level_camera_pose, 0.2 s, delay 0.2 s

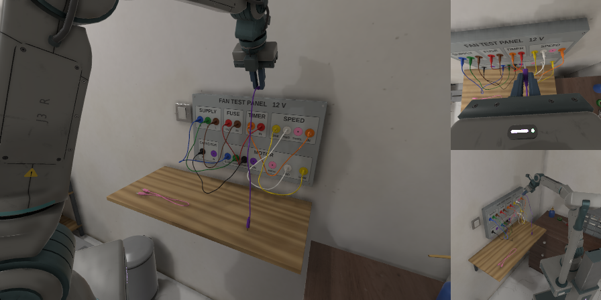R 102 23 665, 25 79 55, 90 1 -43, 10. Base. Camera 487, 1 34 94, 100 -2 0
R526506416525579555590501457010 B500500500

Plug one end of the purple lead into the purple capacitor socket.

R526510416525579555590501457000
